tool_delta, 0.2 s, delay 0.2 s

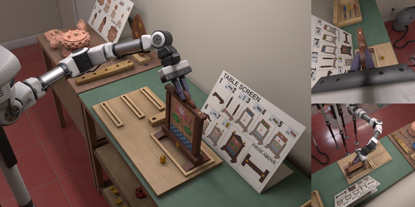R 107 741 951, 38 70 -61, -85 1 -53, 13. Base. Camera 1043, 0 63 77, 100 0 0

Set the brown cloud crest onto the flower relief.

R493501506500500500487
